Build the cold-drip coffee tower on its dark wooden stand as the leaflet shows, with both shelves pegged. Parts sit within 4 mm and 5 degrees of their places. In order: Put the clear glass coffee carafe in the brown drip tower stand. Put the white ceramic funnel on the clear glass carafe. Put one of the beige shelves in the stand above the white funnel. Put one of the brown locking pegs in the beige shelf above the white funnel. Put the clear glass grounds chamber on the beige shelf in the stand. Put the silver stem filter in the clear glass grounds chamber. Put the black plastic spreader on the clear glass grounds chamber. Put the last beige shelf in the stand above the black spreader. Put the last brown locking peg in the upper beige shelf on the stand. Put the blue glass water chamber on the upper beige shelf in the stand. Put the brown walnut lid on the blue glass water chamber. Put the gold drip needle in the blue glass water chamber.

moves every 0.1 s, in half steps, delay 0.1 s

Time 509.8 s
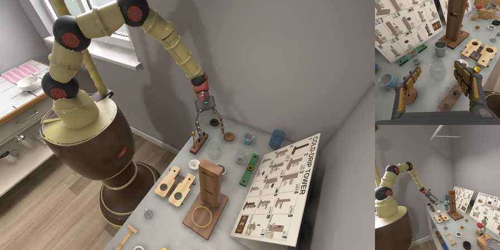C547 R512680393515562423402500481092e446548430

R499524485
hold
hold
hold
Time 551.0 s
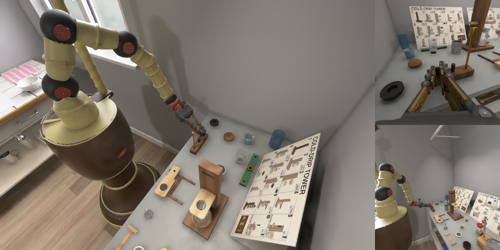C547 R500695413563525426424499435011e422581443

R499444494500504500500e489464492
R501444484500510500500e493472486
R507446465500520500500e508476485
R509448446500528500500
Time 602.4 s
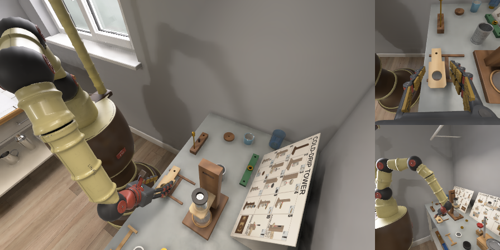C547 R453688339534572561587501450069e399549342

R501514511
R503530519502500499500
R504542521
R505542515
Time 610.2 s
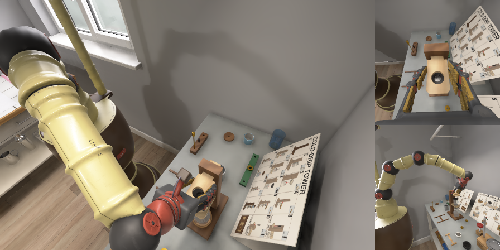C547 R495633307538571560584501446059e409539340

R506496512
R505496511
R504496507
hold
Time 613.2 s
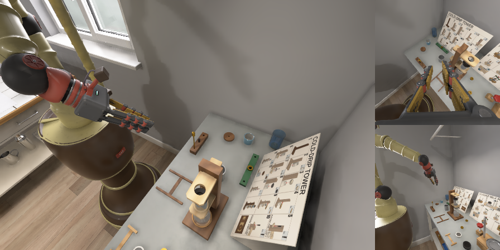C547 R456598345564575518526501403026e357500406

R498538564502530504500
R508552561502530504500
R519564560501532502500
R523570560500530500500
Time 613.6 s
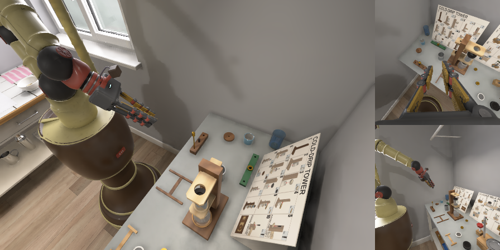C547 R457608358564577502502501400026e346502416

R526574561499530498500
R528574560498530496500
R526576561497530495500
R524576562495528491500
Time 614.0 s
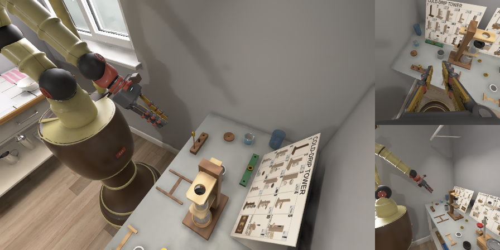C547 R463625371563576486479500402026e345503410

R524576562495528489500
R527574563493528486500e560556481
R529574562492528484500
R532576562488528481500
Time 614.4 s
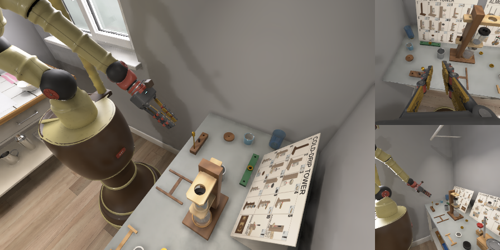C547 R469642383564570468458497409026e354513405

R532574562487528479500
R527574563485528479500
R525572559485526479500
R521568554486524480500
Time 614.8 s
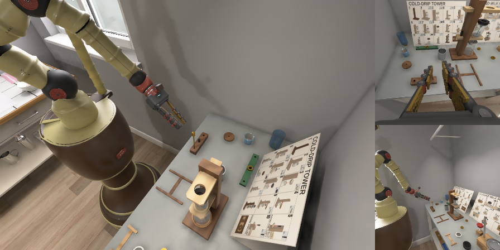C547 R476658396563556446439494421026e378527411

R519562546488520481500
R517556543489518483500
R516552541489518483500
R515550539490518485500
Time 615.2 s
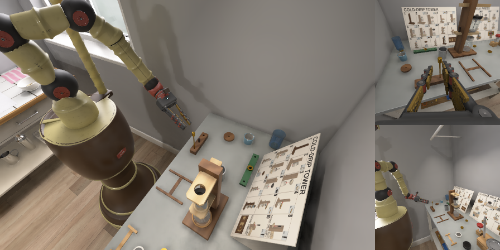C547 R480671406560542431426495433026e397546427

R517548538490518485500
R517548534490516485500
R517548529491516487500
R517546516492514488500
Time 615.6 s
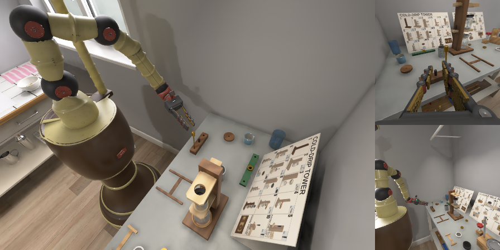C547 R485682414553529420417499444026e409565441

R522540491495508494500
R520528474498502496500
R510510479
R499500494
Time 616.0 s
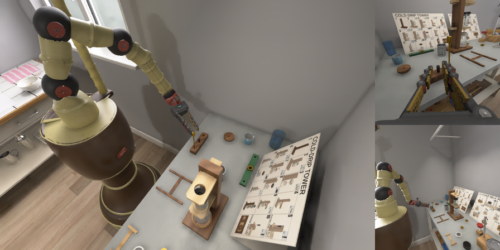C547 R489690412549523416413501450026e417579445

hold
hold
R507504487501500502500
R513510473502500504500
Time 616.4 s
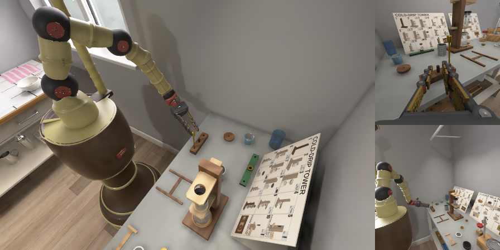C547 R489690412550523416414501449026e417579444

R518516464
R517518467501500502497
R512514474
R506506486
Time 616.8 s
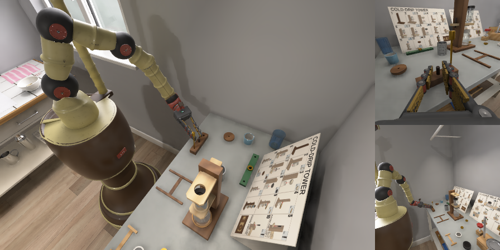C547 R493695405549525416414499450026e420582441

R501500493
Re524498512
Re522496513
R498498501500500500477
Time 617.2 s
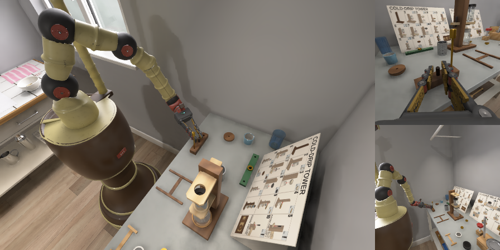C547 R494695404549525417414500449023e422582440

hold
hold
R497494499
hold
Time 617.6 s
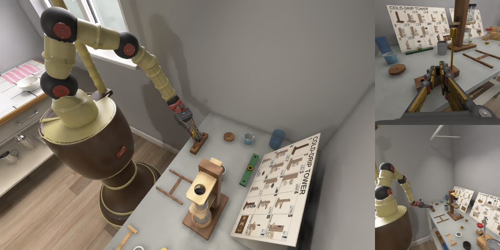C547 R494696404549525416414500449012e424582441

hold
hold
hold
hold
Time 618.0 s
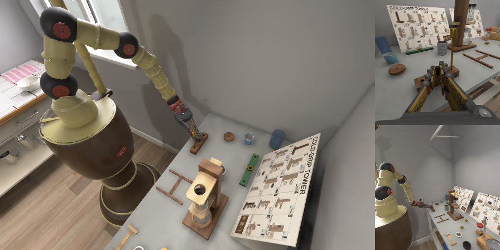C547 R494695404549525416414499449011e424582441

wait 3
R499496498
hold
hold
R497474499
R497452499
R487444502500504500500
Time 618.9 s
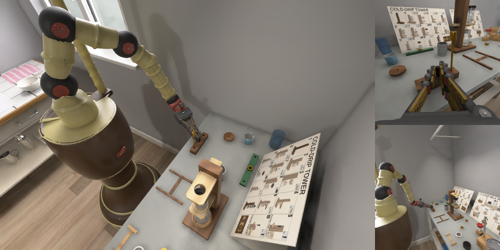C547 R494693404549525417414499449011e423580441

R471446505500508500500
R439452513500514500500
R412456516500522500500
R410458512500526500500e467476514
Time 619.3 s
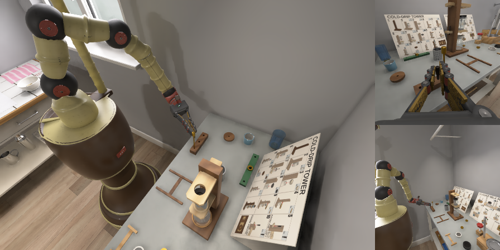C547 R486682406543526414411500455010e419570441

R424458505500526500500
R446458491500524500500
R465454480500524500500
R486448462500528500500
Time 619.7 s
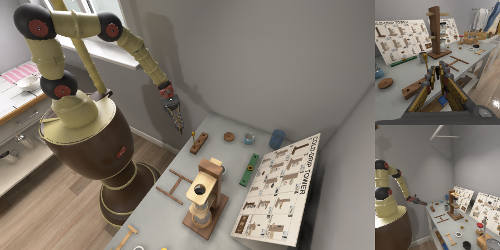C547 R472674406529526408405500470010e412563443

R502440450500530500500
R521434436500530500500
R538432425500530500500
R547432420499528498500
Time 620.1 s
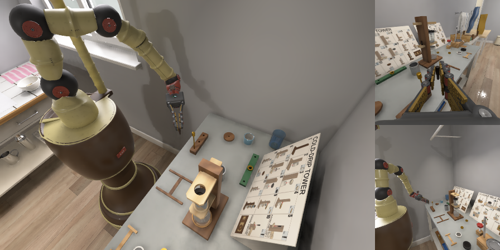C547 R474662395509527404400500491010e415556436

R552434420497526499500
R552436420498526501500
R552436422500526500500e544502453
R551436423499524498500e542506454
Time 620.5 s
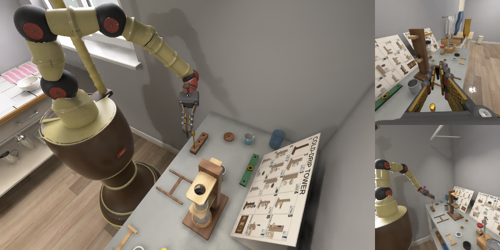C547 R486649378489527404401500511010e424552425

R551438423499522498500e545510457
R552436425499524498500e551512459
R552438425500524500500
R552438425500524500500
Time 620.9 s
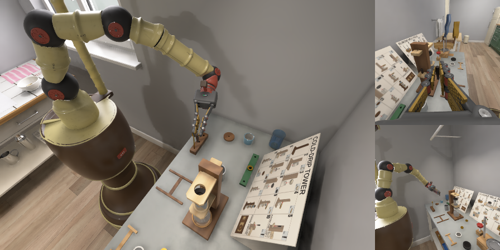C547 R498636362472528408405500530010e432552416

R552438425499524498500
R549438424499522498500
R547440425498522501500
R535450431498518501500
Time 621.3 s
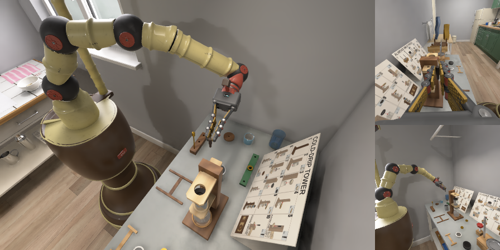C547 R509624346455529415412500547010e443556406

R519466439498512501500
R496484448497506499500
R479498459
R480502474
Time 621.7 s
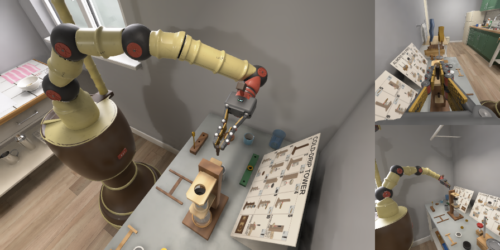C547 R513619333448528420416500555010e450561398

hold
hold
hold
hold
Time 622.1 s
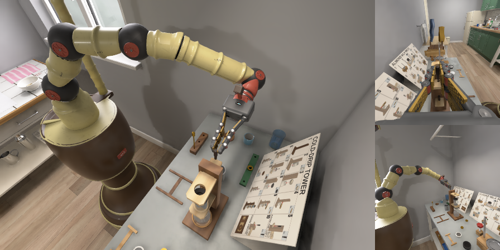C547 R511619331448528419416500554010e449560396

R494500496
R494504496
R496506496
R496506497
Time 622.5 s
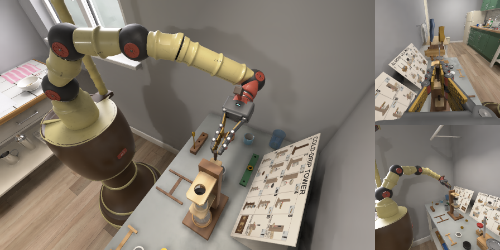C547 R511620331448528419416500554010e449561396

R496504497501500502500
R496506496
R496506496
R494506496
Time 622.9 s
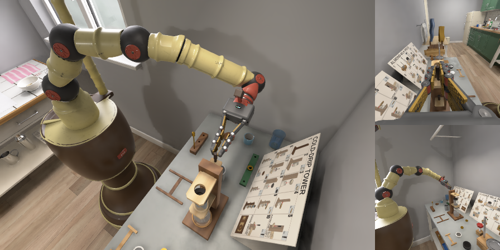C547 R511622330448528419416499554010e450562396

R494504496
R495506494
R495504494500500500500
R495504494
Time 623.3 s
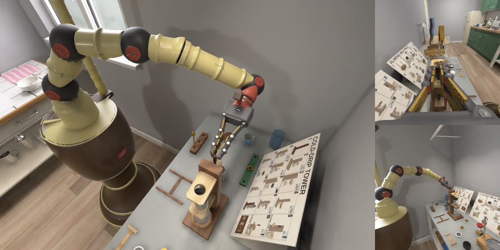C547 R511624329448528419416499554010e450563395

R495502498
R496502500
R496500502
R496504500
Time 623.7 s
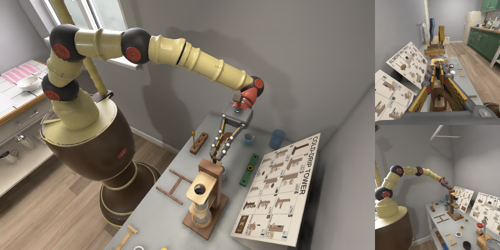C547 R511625329448527419416500554010e450563395

R497506499
R497508499
R497496499
hold
